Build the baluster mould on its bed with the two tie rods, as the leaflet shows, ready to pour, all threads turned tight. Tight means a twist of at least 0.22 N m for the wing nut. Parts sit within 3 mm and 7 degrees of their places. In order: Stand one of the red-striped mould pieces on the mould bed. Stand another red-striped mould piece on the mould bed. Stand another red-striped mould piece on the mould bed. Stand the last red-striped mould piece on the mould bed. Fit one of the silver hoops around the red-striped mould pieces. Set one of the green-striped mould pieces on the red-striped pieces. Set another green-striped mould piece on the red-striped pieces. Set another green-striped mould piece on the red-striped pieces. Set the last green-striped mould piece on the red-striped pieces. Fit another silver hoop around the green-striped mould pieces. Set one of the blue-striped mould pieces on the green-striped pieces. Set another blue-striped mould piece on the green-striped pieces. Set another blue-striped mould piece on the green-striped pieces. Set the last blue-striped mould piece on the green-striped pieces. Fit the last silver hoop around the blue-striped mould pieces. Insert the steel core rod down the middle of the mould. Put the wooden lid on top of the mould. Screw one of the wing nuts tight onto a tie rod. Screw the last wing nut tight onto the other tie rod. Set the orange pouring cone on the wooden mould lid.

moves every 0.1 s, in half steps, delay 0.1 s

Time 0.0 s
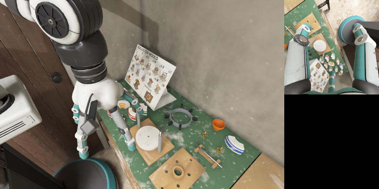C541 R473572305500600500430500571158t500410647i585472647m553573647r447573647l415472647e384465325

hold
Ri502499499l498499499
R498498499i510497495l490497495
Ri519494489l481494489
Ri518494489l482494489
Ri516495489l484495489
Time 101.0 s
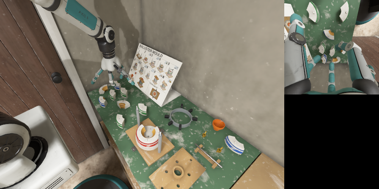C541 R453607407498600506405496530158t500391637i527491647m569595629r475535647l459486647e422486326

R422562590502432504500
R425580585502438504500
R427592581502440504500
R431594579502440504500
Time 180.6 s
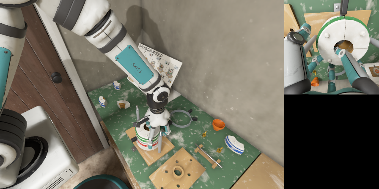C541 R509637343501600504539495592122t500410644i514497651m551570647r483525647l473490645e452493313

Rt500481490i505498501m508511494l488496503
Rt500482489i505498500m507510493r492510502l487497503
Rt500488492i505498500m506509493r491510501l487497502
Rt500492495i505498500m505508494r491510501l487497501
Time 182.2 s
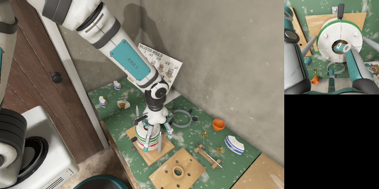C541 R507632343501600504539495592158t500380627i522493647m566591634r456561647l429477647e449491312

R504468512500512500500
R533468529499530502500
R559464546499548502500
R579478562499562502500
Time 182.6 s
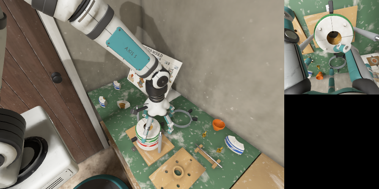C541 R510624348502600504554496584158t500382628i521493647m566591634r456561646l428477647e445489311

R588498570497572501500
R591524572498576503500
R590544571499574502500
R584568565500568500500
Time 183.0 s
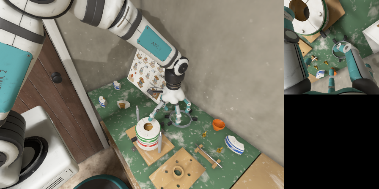C541 R529626363501600501589499546158t500382628i521493647m566591634r456561646l428477647e457499320

R576582559500562500500
R560586547502550501500
R543578533503538499500
R522554517501520498500
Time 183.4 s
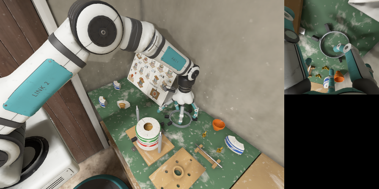C541 R544643375499600500600501506158t500382628i521493647m566591634r456561646l428477647e472520331

R507528504501508498500
hold
R499500497
hold
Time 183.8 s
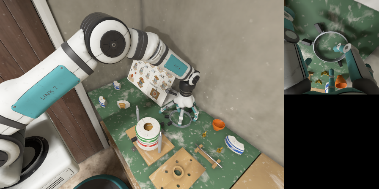C541 R546648376500600500600500499158t500382628i521493647m566591634r456561646l428477647e475527333

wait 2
Rt500499499i505499499m503504496
R498498499
Ri512496504m503504496
Ri512496504
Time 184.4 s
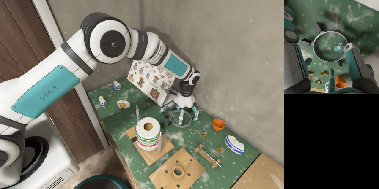C541 R546649377500600500600500499158t500381627i524492646m568593631r456561646l428477647e475527333

Ri512496503
Ri512496502
Ri512496502
Ri511496501
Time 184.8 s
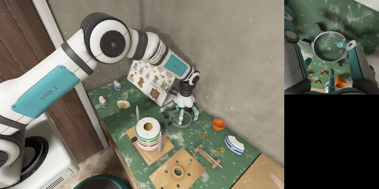C541 R546649377500600500600500499158t500381627i538488650m569595629r456561646l428477647e475527333

Ri510497500
Ri509497499
Ri509497499
Ri509497499
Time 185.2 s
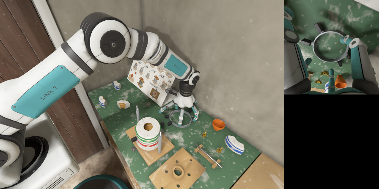C541 R546649377500600500600500499158t500381627i551483651m569595629r456561646l428477647e475527333

Ri509497499
Ri509497498
Ri509497498
Ri509497498
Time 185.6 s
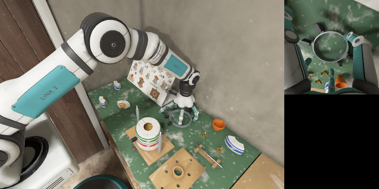C541 R546649377500600500600500499158t500381627i561480650m569595629r456561646l428477647e475527333

Ri508497498
hold
Ri503499499
hold
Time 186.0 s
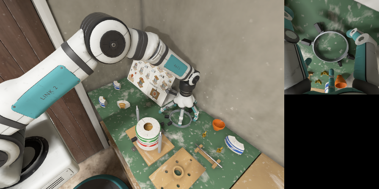C541 R546649377500600500600500499158t500381627i571477647m569595629r456561646l428477647e475527333

hold
R498502496
R498506496
R496514495
R496522495
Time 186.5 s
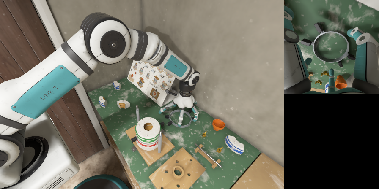C541 R546649376500600500600500499158t500381627i572476647m569595629r456561646l428477647e475527333

R498526496
R499524497
R498518499
R498508499
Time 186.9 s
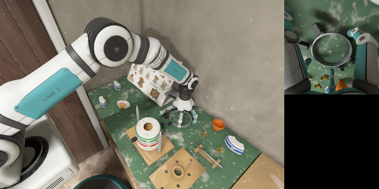C541 R546655376500600500600500499158t500381627i572476647m569595629r456561646l428477647e477530334

R498502499
hold
hold
hold
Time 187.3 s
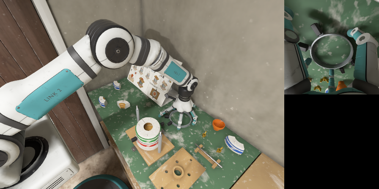C541 R546656376500600500600500499158t500381627i572476647m569595629r456561646l428477647e477531334

Ri493503500r504494500l506502500
hold
Ri493502500r504495500l506502500
Ri495501500
Ri497501500
Ri497501500
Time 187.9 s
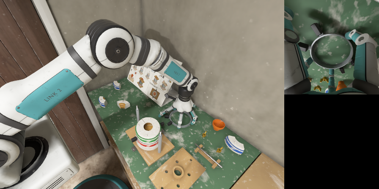C541 R546656376500600500600500499158t500381627i564479647m569595629r460555646l435479647e477531334

Ri496502500
Ri494502500r501498501
Ri493503500r502498501l502501500
Rr503497501l503501500
Ri493502500r504496500l504501500
Ri494502500l505501500
Rr505495500l506501500
R498490499i494502500l506501500
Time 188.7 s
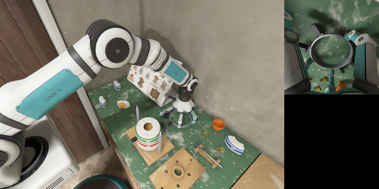C541 R546656376500600500600500499158t500381627i562480646m569595629r460555647l435479646e477531334

R499476497
R499448497
R495422497
R480400487
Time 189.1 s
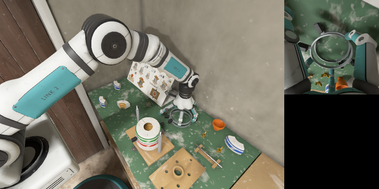C541 R546649376500600500600500499158t500381627i563480646m569595629r461555647l436479646e476528333

R460392474
R438396457
R421404446
R408414440499498502500
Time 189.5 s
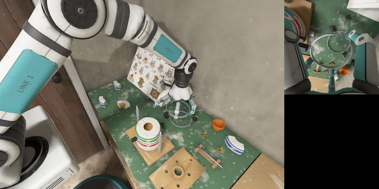C541 R536627369500600500600500499158t500381627i563480646m569595629r461555647l436479646e465509327

R401430435
R398464430499498502500
R396498429499498502500
R403536433499498502500
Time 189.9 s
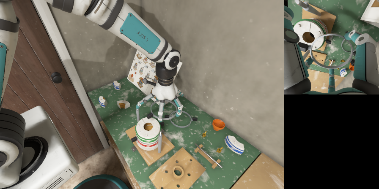C541 R515616356500600500600499501158t500381627i563480646m569595629r461555647l436479646e448491316

R413558443499498502500
R440552460
R469530477
R489512491
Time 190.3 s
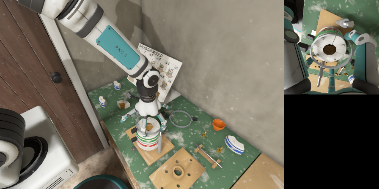C541 R499626346500600500600500502158t500381627i563480646m569595629r461555647l436479646e441487311

hold
hold
hold
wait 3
R499502497
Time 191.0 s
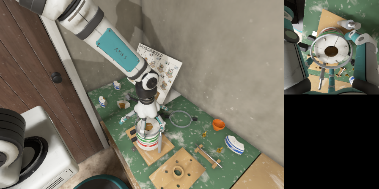C541 R499627345500600500600500502158t500381627i563480646m569595629r461555647l436479646e442487312

R501506496499500497500
R501508496
R498508496
R497508498
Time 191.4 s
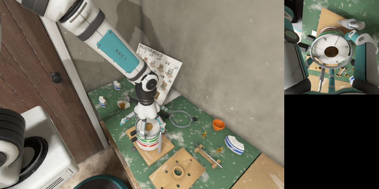C541 R499629345501600500600499502158t500381627i563480646m569595629r461555647l436479646e442488312

R498508499
R501508498
R499508497
R499506497
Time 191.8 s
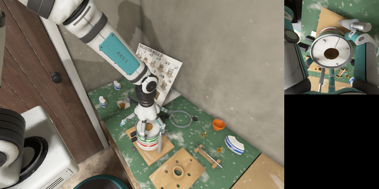C541 R499631345501600499600499502158t500381627i563480646m569595629r461555647l436479646e444488313

R499506497
R499504497
R499504497
hold
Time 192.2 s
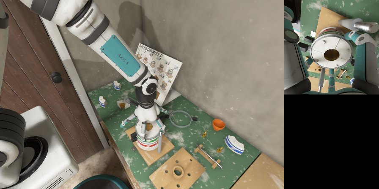C541 R499633345501600499600499502158t500381627i563480646m569595629r461555647l436479646e445489313

hold
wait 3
Rt500506505i508497500m498497502r495507499l492497500
Rt500514512i510497499r494508499l490497499
Ri511496498r493510498l489497498
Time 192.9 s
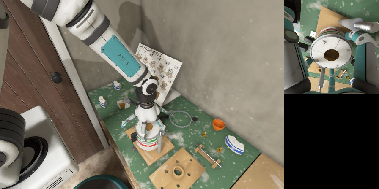C541 R499633345501600500600499502158t500384630i566478647m568593631r459557647l433478647e445489313

R498498499t500508506i504499500r497503500l497499500
Ri499500501r500499501l501501501
Ri497501501r502497501l503501501
Rr502497501
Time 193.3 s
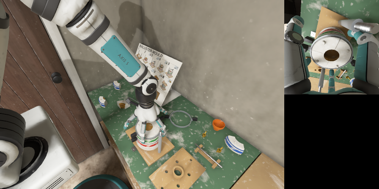C541 R499633345501600499600499502158t500395638i572477646m567592632r455562646l428476646e445489314

Rl502501500
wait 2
R499490497
R499478497
R499452497
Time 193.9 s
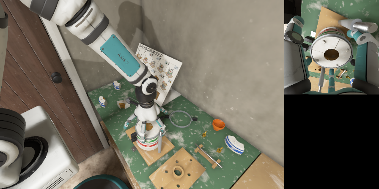C541 R499632345501600500600499502158t500395638i571477646m567592632r457560647l430477646e444489313

R498428499
R495412504
R488414514500498500500
R474436540502496501500
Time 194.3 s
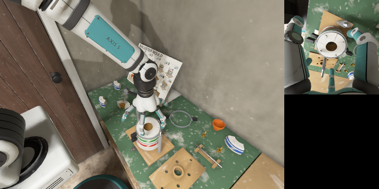C541 R498616345501600500600499502158t500395638i571477646m567592632r457560647l430477646e435484308

R456462567502496501500
R443484590502494501500
R437498600502492501500
R435514603502492501500
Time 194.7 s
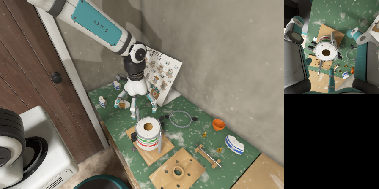C541 R488609361501600501600499506158t500395638i571477646m567592632r457560647l430477646e428482308

R434532600502494501500
R437554595504494501500
R442574591504494501500
R445584588504494501500
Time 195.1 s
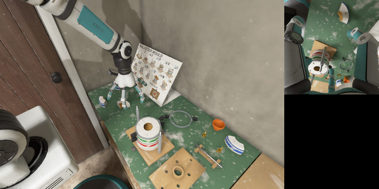C541 R475618383501600501599499511158t500395638i571477646m567592632r457560647l430477646e429485319

R444588585504494501500
R447584580504494501500
R453576572
R467554550502496501500
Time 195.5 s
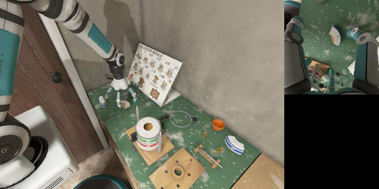C541 R463636401501600502599499515158t500395638i571477646m567592632r457560647l430477646e432495338

R482530527
R495510508
hold
R501500496503500499500
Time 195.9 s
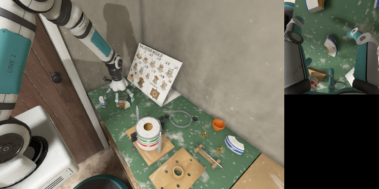C541 R459642407501600503599499517158t500395638i571477646m567592632r457560647l430477646e432501346

hold
hold
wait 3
R502498497
hold
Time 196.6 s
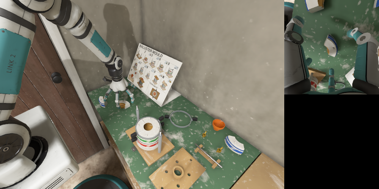C541 R460642407501600504599499517158t500395638i571477646m567592632r457560647l430477646e432500345

hold
hold
Rt500515508i487504501m496494506r499501501l513504501
Rm493490508
Ri487504501m493490507r499501501l512504501
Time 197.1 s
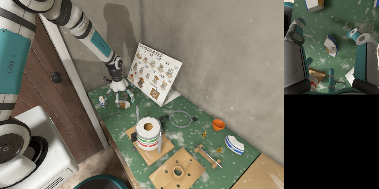C541 R460642406501600504599499517158t500403643i564479647m565589634r456560647l436479647e432500345

Ri487504500m492490507r499502501l510503501
Ri488504499m492490506r498502500l509503501
Ri489504499m492490505r498503500l509503501
Ri490503500m492489505r498503500l509503500
